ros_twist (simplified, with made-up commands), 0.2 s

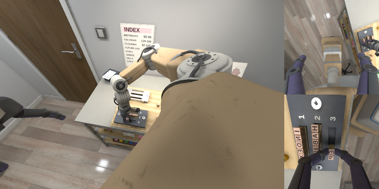R 300 -297 63, 1 1 -100, -35 94 1, 8, tips 0 -13 145, 0 12 146. L 347 -2 409, 0 0 -100, 0 -100 0, 126, tips 0 75 146, 0 -74 147. Base. Head -60 50. Camera 54 -70 698, 32 -56 -77, -87 -50 0

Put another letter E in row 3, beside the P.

right_twist: {linear: {x: 0.000, y: 0.000, z: 0.000}, angular: {x: 0.00, y: 0.00, z: 0.00}}
right_gripper: {position: 0.000}
right_thumb: {thumb_x: 0.000, thumb_y: -0.052, thumb_z: 0.025}
right_index: {index_x: 0.000, index_y: 0.087, index_z: 0.040}
left_twist: {linear: {x: 0.000, y: 0.000, z: 0.000}, angular: {x: 0.00, y: 0.00, z: 0.00}}
left_gripper: {position: 0.126}
left_thumb: {thumb_x: 0.000, thumb_y: 0.000, thumb_z: 0.000}
left_index: {index_x: 0.000, index_y: 0.000, index_z: 0.000}
cmd_vel: {linear: {x: 0.000, y: 0.000}, angular: {z: 0.00}}
head: {pan: 0.00, tilt: 0.00}
